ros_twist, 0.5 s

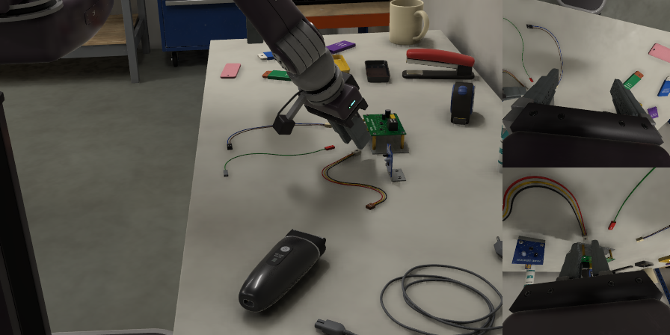R 562 -121 886, 44 35 -83, -62 78 0, 21. L 402 94 1016, 0 0 -100, 0 100 0, 94. Camera 397 -1219 1395, -1 89 -45, 100 -1 -4

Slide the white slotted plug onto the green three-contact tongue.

right_twist: {linear: {x: 0.006, y: 0.008, z: -0.033}, angular: {x: 0.00, y: 0.00, z: 0.00}}
right_gripper: {position: 0.021}
left_twist: {linear: {x: 0.000, y: 0.000, z: 0.000}, angular: {x: 0.00, y: 0.00, z: 0.00}}
left_gripper: {position: 0.094}
